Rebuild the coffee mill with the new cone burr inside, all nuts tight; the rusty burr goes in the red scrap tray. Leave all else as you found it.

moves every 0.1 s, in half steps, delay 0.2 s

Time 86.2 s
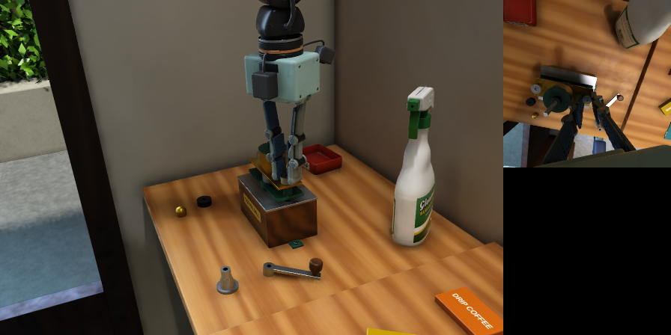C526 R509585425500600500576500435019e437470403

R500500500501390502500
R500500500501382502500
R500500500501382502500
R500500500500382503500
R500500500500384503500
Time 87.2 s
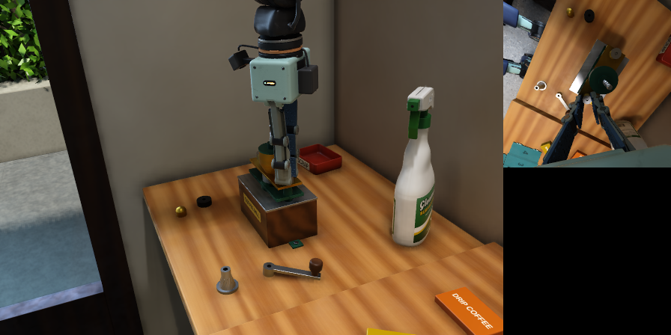C526 R509584425500600500530500595019e443468389

R500500500501382502500
R500500500501382502500
R500500500501382502500
R500500500501382502500
R500500500501380502500
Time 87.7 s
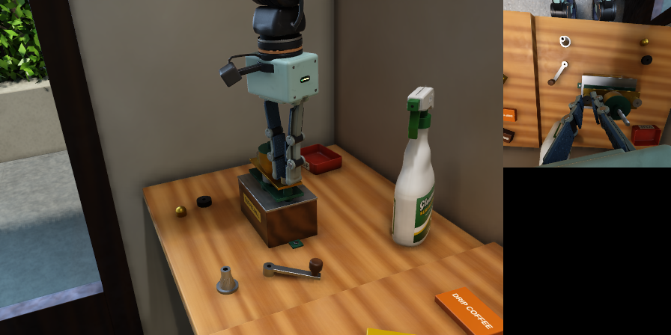C526 R509584425501600500427500569019e447468382

R500500500498382501500
R500500500498384501500
R500500500501382502500
R500500500501382502500
R500500500501382502500
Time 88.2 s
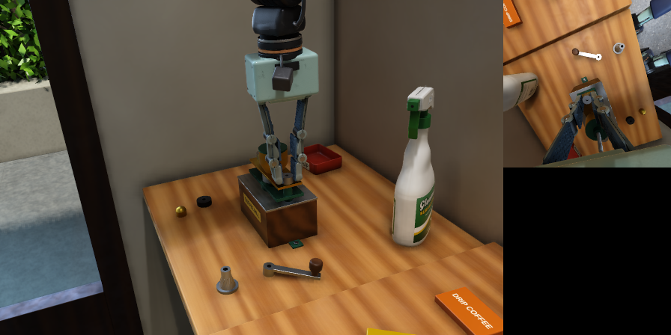C526 R509584425501600500406501465019e451470375

R500500500501382502500
R500500500500382500500
R500500500500382500500
R500500500500384500500e526524465
R500500500501392502500
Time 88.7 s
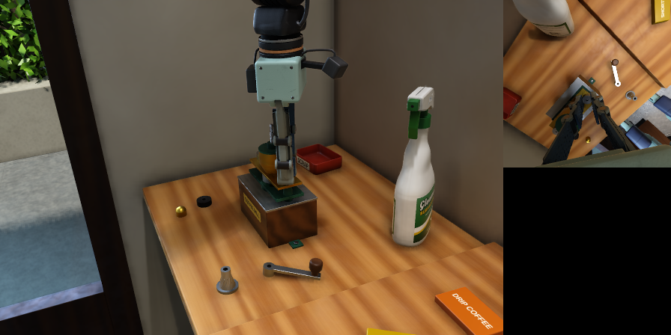C526 R509584425500600500490500401019e457474367

R500500500501412502500
R500500500500442500500
R500500500500472500500
hold
hold
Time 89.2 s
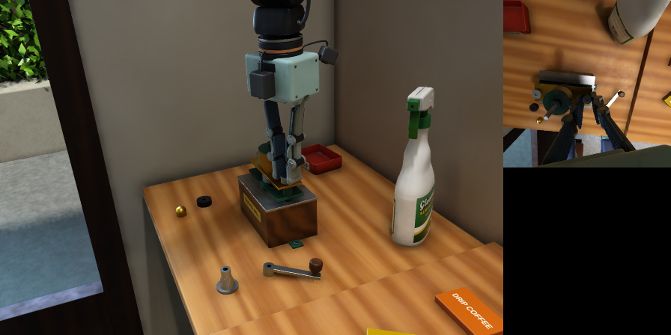C526 R509584425500600500570499428018e462479360

R500500500500500500510
R500500500500500500508
hold
hold
R500500500501502502500
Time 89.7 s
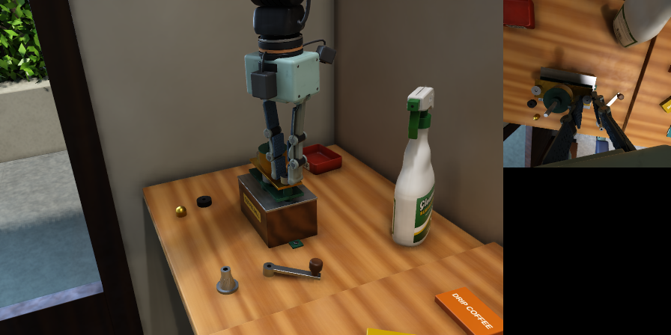C526 R509584424501600500573499431026e462479360

R500496500500520500500
R500492500500546500500
R499488498500578500500
R502486496500604500500
R500490500500614500500
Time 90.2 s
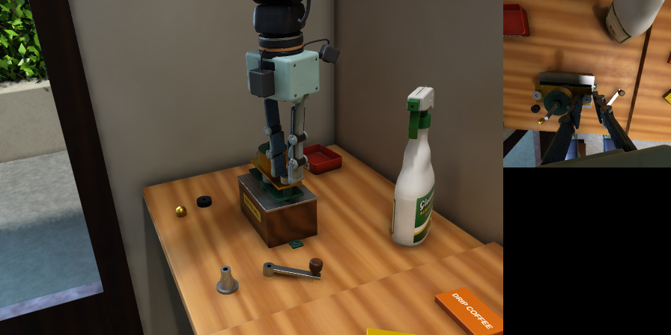C526 R509583425500600500560500420027e461477361

R500496500500618500500
R500500500498618501500
R500500500498618501500
R500500500499618498500
R500500500499618498500
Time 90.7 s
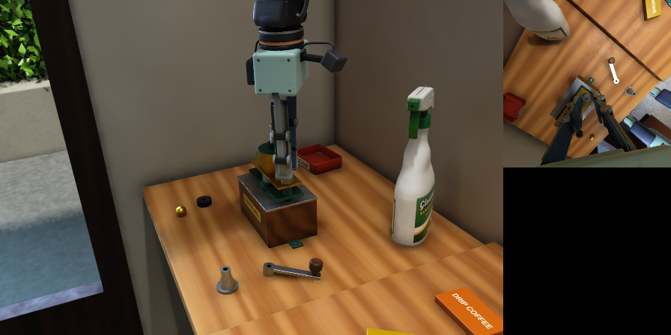C526 R509582424500600500461500408027e454472368

R500498500500618500500
R500500500500616500500
R500500500500616500500
R500500500498616501500
R500500500498618501500
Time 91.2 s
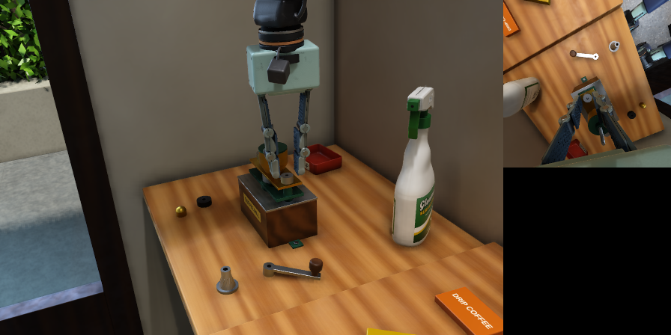C526 R509581424500600500400500495027e449469376

R500500500499620498500
R500500500499618498500e488496520
R500500500500616500500
R502500499500616500500
R500500500499618498500
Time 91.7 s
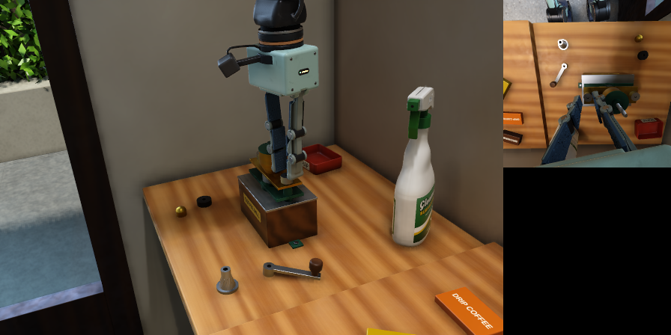C526 R509581424500600500452500588027e445467383

R498500501499618498500
R500500500500618500500
R500500500500616500500
R500500500500616500500
R500500500499616498500
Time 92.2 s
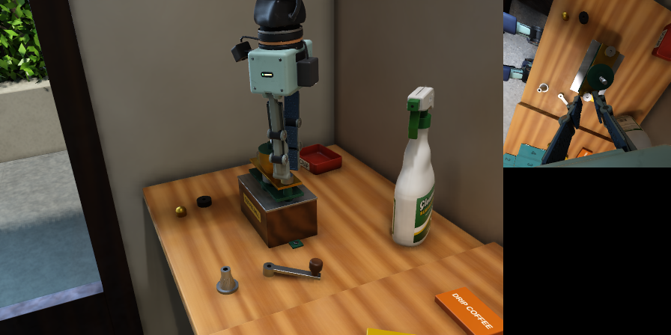C526 R509581424500600500557500582027e442467390

R499500498499618498500
R498506501500618500500
R500512503500616500500
R500512503499596498500e495506519
R498510501499572498500
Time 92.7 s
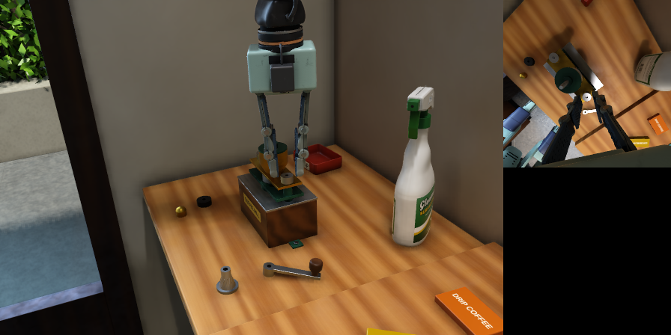C526 R509582424500600500599500485027e438468397

R500506500500542500500
R500504500500516500500
hold
hold
R500498500500500500483
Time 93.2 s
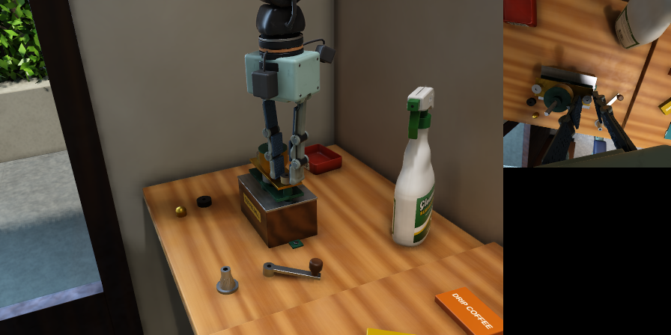C526 R509584425500600500575500433027e438469401

hold
hold
hold
hold
hold
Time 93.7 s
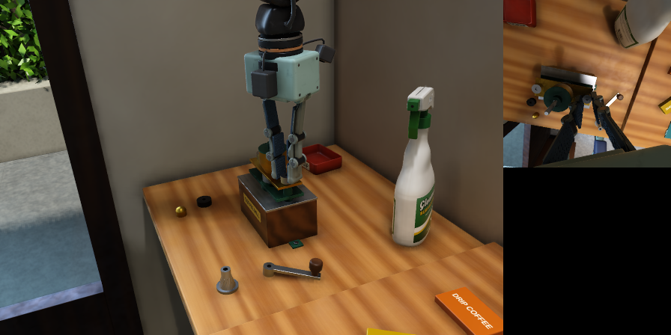C526 R509584425500600500574500433019e438469401

R500500500500498500500
R500500500500478500500
R500500500500452500500
R500502500500422500500
R500502500500398500500
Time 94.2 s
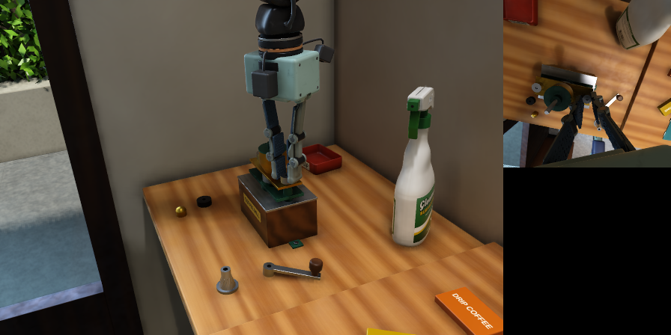C526 R509584425500600500579500438019e438469400

R500502500501386502500
R500502500501382502500
R500502500500382503500
R500502500500382503500
R500502500501382502500
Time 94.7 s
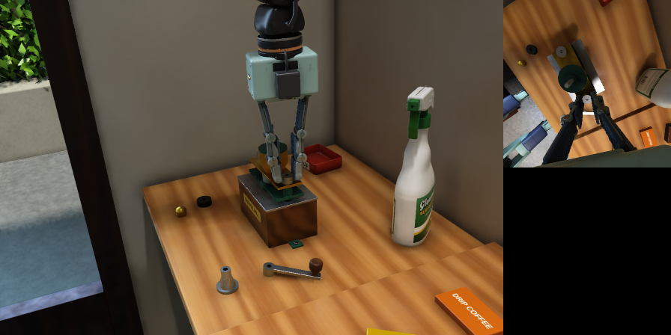C526 R509584425501600500596499526019e440468394

R500502500501384502500
R500502500500382500500
R500502500500382500500
R500502500500382503500
R500502500500382503500
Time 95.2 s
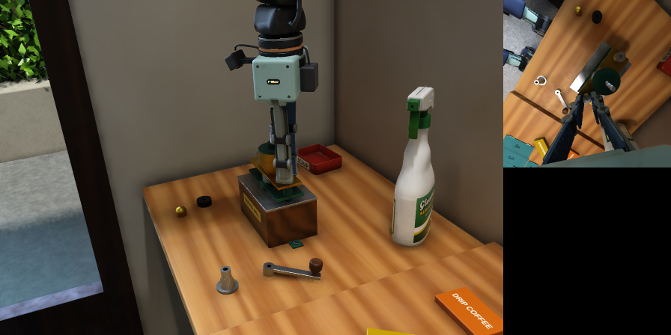C526 R509584425501600500519500598019e444468388

R500502500501382502500
R500502500501382502500
R500502500501382502500
R500502500501382502500e520508467
R500502500501384502500
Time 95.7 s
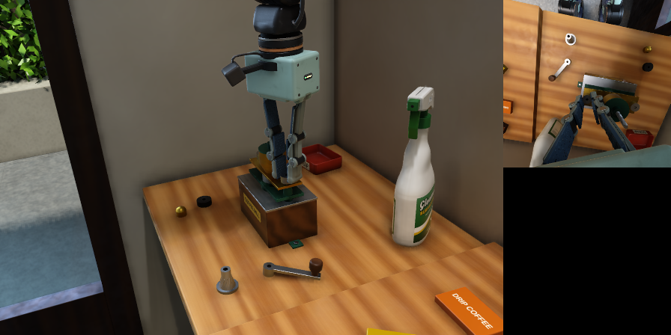C526 R509584425500600500420500560019e448469381

R500502500501384502500
R500502500501384502500
R500502500501382502500
R500500500500382500500
R500500500500382500500
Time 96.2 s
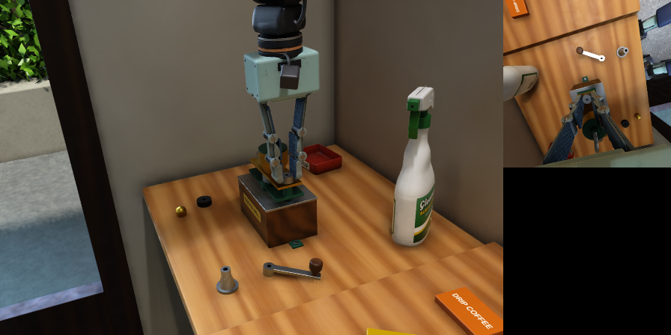C526 R509584425501600500411500455019e452471373

R500500500501382502500
R500498500500382500500
R500496500500382500500e524522466
R500496500501382502500
R500496500501402502500
